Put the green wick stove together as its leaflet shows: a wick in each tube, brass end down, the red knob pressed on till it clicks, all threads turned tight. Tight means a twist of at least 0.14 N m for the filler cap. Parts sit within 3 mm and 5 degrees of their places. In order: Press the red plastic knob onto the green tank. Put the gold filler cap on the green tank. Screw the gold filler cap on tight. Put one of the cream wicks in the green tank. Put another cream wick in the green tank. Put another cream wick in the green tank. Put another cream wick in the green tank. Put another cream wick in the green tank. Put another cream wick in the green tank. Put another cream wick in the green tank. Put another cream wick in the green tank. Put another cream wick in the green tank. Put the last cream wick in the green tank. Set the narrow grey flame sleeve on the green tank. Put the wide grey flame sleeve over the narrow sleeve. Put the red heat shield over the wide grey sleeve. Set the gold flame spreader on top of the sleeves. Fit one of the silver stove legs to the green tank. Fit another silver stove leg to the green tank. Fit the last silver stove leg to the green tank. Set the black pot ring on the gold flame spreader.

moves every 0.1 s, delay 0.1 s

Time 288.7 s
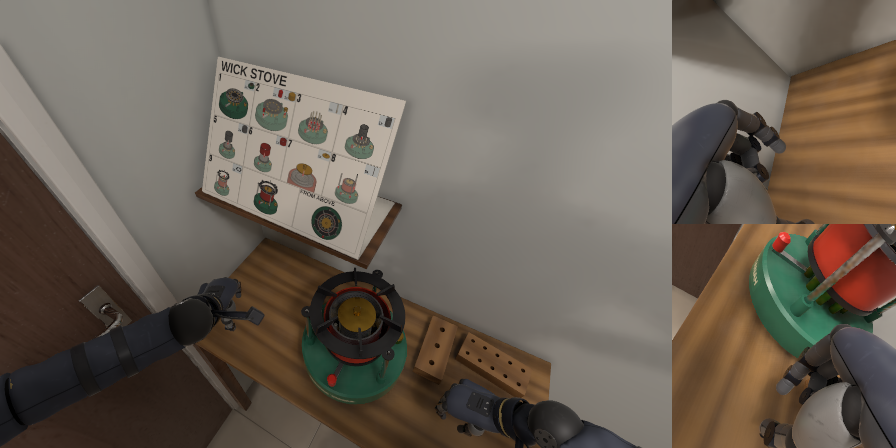C546 R558686291500600500420500560012t515527625i515567626m506543574r490540566l479540559e622599225 L439666343497599510503510401043t515493624i516414625m506457574r490460565l478462559e381600262

hold
L501500500
hold
hold
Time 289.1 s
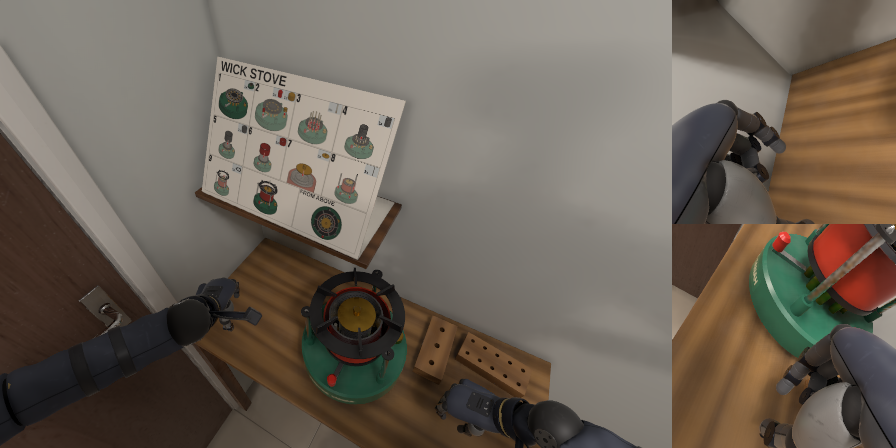C546 R558686291500600500420500560012t515527625i515567626m506543574r490540566l479540559e622599225 L439666343497599510503510401043t515493624i516414625m506457574r490460565l478462559e381600262

hold
hold
hold
hold
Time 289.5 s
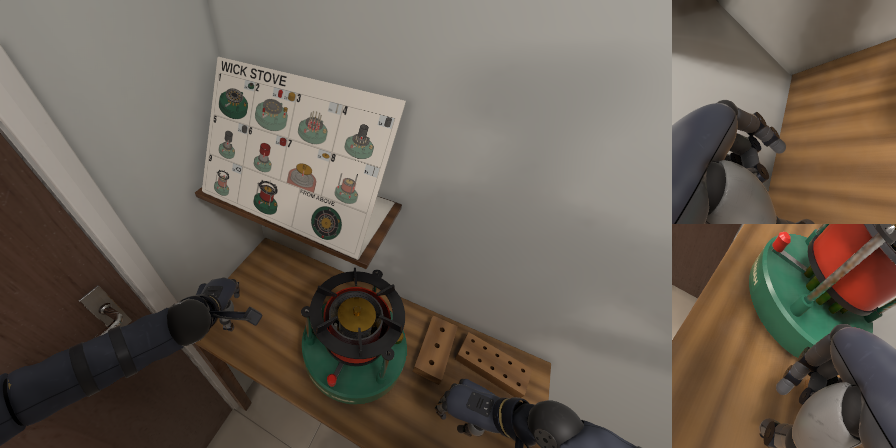C546 R558686291500600500420500560012t515527625i515567626m506543574r490540566l479540559e622599225 L439666343497599510503510401043t515493624i516414625m506457574r490460565l478462559e381600262

hold
hold
hold
hold
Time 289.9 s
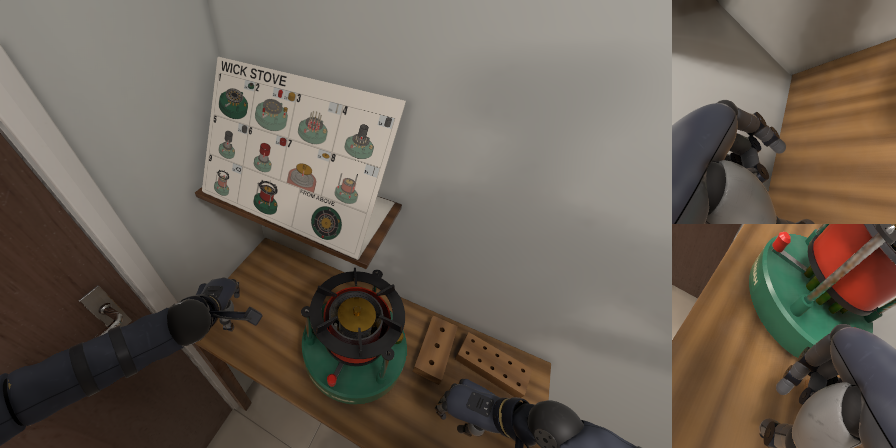C546 R558686291500600500420500560012t515527625i515567626m506543574r490540566l479540559e622599225 L439666343497599510503510401043t515493624i516414625m506457574r490460565l478462559e381600262

done
